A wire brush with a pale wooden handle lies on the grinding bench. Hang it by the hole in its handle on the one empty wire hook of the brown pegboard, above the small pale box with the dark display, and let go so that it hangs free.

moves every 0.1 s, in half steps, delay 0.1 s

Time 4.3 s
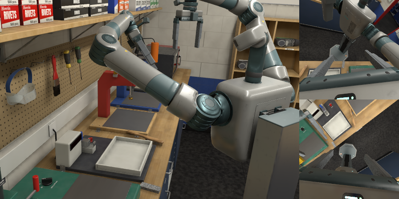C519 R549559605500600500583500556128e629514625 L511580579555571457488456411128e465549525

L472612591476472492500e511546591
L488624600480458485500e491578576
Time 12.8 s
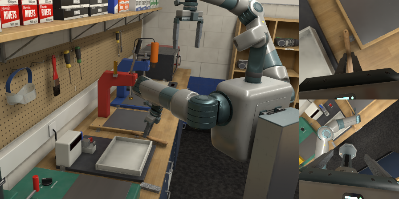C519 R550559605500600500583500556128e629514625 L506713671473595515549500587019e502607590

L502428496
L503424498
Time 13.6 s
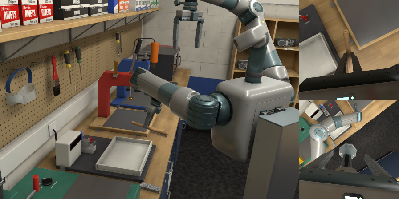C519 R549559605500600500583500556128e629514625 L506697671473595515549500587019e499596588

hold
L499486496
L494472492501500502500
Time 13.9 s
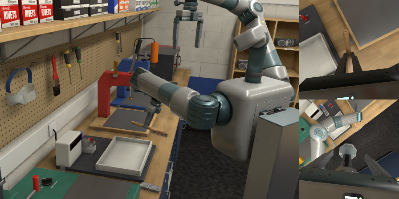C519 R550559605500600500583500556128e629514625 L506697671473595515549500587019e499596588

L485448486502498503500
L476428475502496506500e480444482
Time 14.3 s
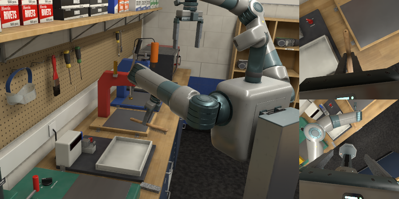C519 R550559605500600500583500556128e629514625 L504689669471594516548500588019e496591586

L442384440505492514500e459408450
L435386433506492515500
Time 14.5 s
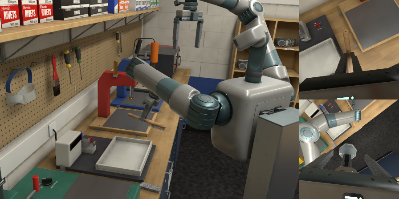C519 R550559605500600500583500556128e629514625 L500681665467593517547500588019e493583583

L429390427504490517500
L425394425505490518500
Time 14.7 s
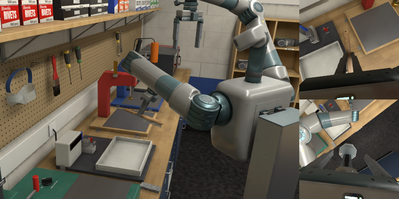C519 R550559605500600500583500556128e629514625 L493669659462591518544501590019e488572576

L422398420505490518500e462422429
L421402419506490520500
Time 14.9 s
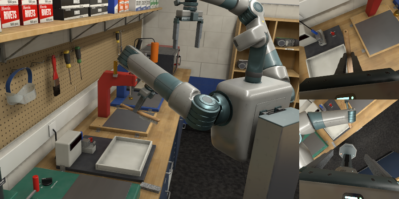C519 R549559605500600500583500556128e629514625 L488663654458589518542502591019e486568573

L418406415506490520500e455446419
L416408415506490520500e447466415
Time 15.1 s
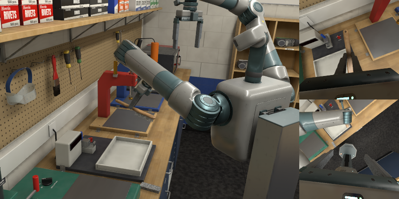C519 R549559605500600500583500556128e629514625 L480653646451585519539502592019e481559563

L413410414506488520500
L410412414506488520500
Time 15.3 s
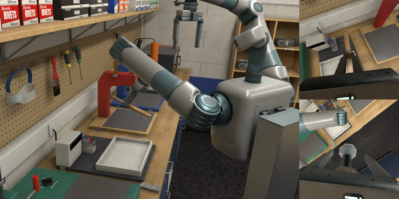C519 R550559605500600500583500556128e629514625 L474648641447583519537502593019e478558559

L408414415506488520500
L408416415507488522500e455486409
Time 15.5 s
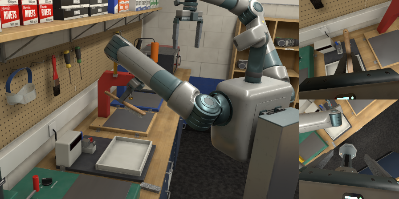C519 R549559605500600500583500556128e629514625 L465639632441578519534502594019e473553547

L408418415507490522500e456494407
L407420416506490520500e460494406
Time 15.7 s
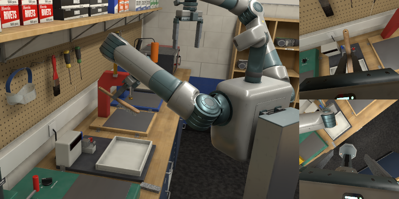C519 R549559605500600500583500556128e629514625 L459634627437575519531502595019e471552543

L403420418506490520500e462500405
L403420421506490520500e460512406
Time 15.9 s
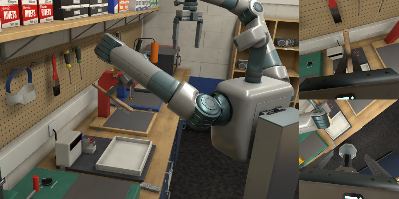C519 R549559605500600500583500556128e629514625 L451628620433571519529502596019e467552535

L401420422506490520500
L398420424507490517500
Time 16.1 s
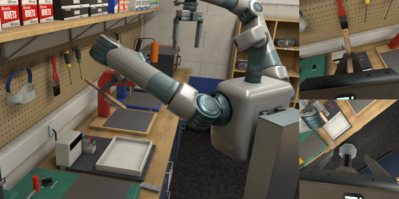C519 R549559605500600500583500556128e629514625 L443622614428567518526502596019e464552527

L397420430506490515500
L397420434506492515500e481514419
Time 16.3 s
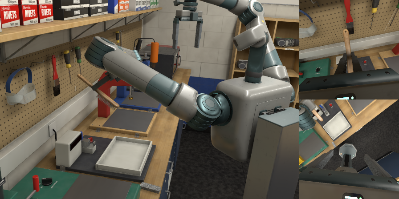C519 R549559605500600500583500556128e629514625 L432614607424563517523501597019e460553515

L400424442505492514500e481524429
L404428451503494512500
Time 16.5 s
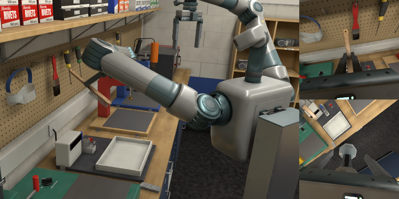C519 R549559605500600500583500556128e629514625 L425609603422560517521500598019e460553511

L412434463
L424442474502498506500
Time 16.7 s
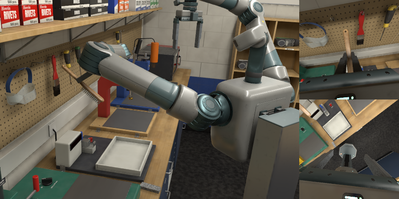C519 R549559605500600500583500556128e629514625 L417604599420558516520500598019e458556506

L440450483
L452458489
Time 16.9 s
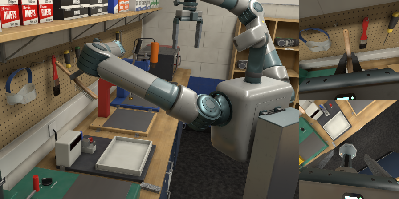C519 R549559605500600500583500556128e629514625 L410599597419557516519500598019e458556501

L465468495
L479478497
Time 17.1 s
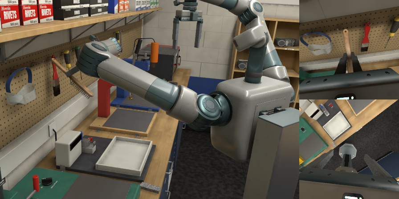C519 R549559605500600500583500556128e629514625 L407597596419557516519500598019e458556501

L490486500
hold
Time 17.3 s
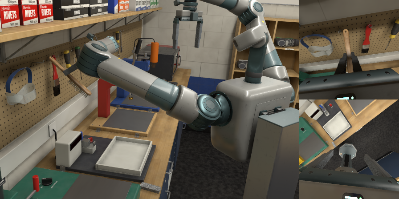C519 R549559605500600500583500556128e629514625 L405595596419556516519500598019e458556500

hold
hold
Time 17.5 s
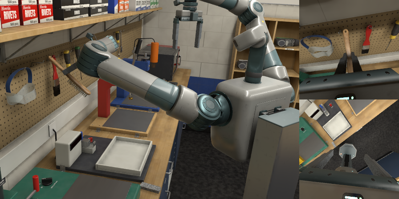C519 R549559605500600500583500556128e629514625 L404595596419556516519500598019e458556500

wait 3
L507496500
hold
L507496500
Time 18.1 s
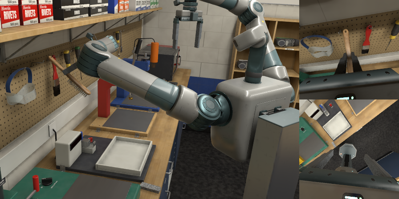C519 R549559605500600500583500556128e629514625 L404595596419556516519500598019e458556500

hold
hold
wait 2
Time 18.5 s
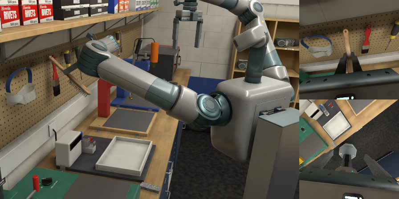C519 R549559605500600500583500556128e629514625 L404595596419556516519500598019e458556500

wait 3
L504496495
L503494491
L498492479
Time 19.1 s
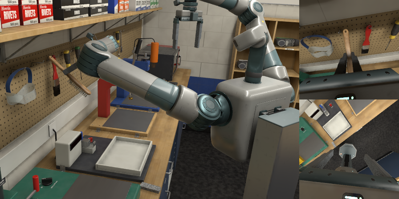C519 R549559605500600500583500556128e629514625 L404595596419556516519500598019e458556500

L495490472
L491490465
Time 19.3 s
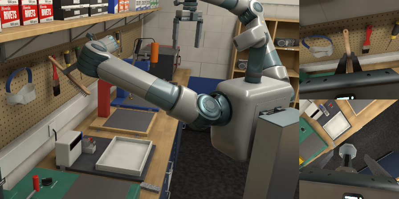C519 R549559605500600500583500556128e629514625 L404594595419556516519500598019e458556499

L488490465
L487494470
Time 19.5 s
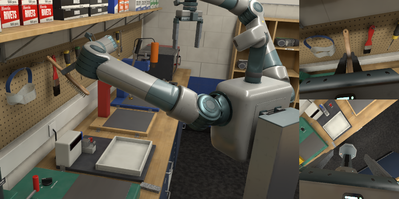C519 R549559605500600500583500556128e629514625 L402594591419556516519500598019e457557495

L488500479500498500500
L490506490e498504497
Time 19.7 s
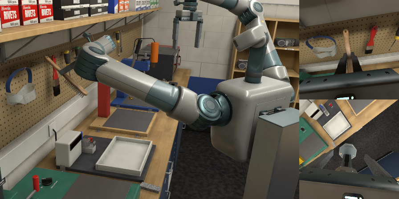C519 R549559605500600500583500556128e629514625 L401594589419556516519500598019e457558493

L492508496e499500503
L494510499
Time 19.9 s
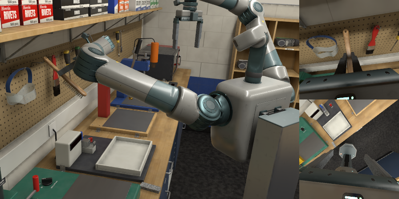C519 R549559605500600500583500556128e629514625 L400595589419556515518500598019e457558493

L496512501
L494512502
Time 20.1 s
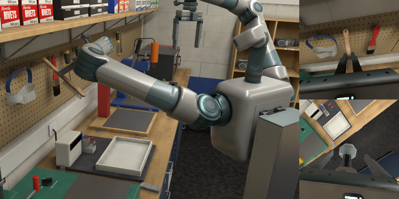C519 R549559605500600500583500556128e629514625 L399596589419556515518500598019e457558493

L493512500
L494512499
